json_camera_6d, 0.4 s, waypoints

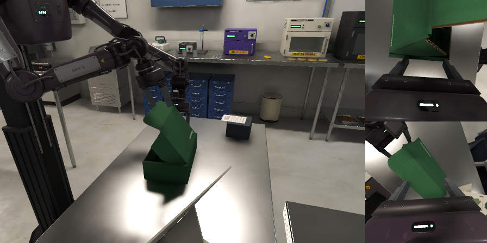R -82 -67 836, 33 88 34, 65 5 -76, 94. L -32 32 1019, -8 100 -5, -98 -7 18, 90. Base. Camera 544, -1 -91 -42
{"right": {"position": [-0.082, -0.067, 0.836], "rotation": [0.680, -0.476, 0.558, 0.653, 0.047, -0.756], "gripper": 0.094}, "left": {"position": [-0.032, 0.032, 1.019], "rotation": [-0.174, -0.063, -0.983, -0.982, -0.067, 0.178], "gripper": 0.090}, "base": [0.000, 0.000, 0.000]}

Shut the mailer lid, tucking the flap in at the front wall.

{"right": {"position": [-0.078, -0.040, 0.848], "rotation": [0.692, -0.447, 0.567, 0.665, 0.086, -0.742], "gripper": 0.094}, "left": {"position": [-0.032, 0.042, 1.025], "rotation": [-0.172, -0.042, -0.984, -0.983, -0.063, 0.174], "gripper": 0.090}, "base": [0.000, 0.000, 0.000]}
